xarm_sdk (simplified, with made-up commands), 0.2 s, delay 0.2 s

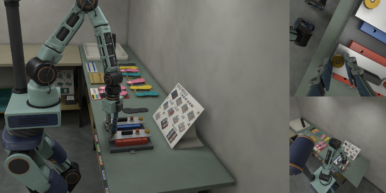R 341 -37 820, 0 0 -100, 73 68 0, 28. Base. Camera 137 -1208 1559, 27 87 -41, 96 -26 8
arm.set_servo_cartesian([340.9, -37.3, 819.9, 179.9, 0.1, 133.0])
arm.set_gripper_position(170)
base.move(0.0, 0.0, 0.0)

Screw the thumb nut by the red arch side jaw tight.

arm.set_servo_cartesian([341.2, -38.7, 820.9, 180.0, 0.1, 117.0])
arm.set_gripper_position(132)
base.move(0.1, 0.2, 0.0)
